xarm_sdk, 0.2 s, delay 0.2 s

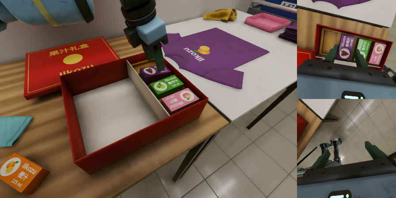R 335 -356 241, 0 0 -100, 0 -100 0, 110. L 561 3 121, 15 -26 -95, -86 -51 0, 52. Base. Head 3 49. Camera 224 4 339, 66 3 -75, 5 -100 0
right.set_servo_cartesian([334.7, -356.0, 241.0, 180.0, 0.0, 0.0])
right.set_gripper_position(850)
left.set_servo_cartesian([560.9, 3.1, 120.6, 180.0, -17.5, -59.2])
left.set_gripper_position(399)
base.move(0.0, 0.0, 0.0)
head.move(2.9, 48.7)

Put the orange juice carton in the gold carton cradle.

right.set_servo_cartesian([335.0, -355.9, 241.0, 180.0, 0.0, 0.0])
left.set_servo_cartesian([557.6, 9.6, 123.9, 179.9, -17.5, -59.7])
base.move(0.0, 0.1, 0.0)
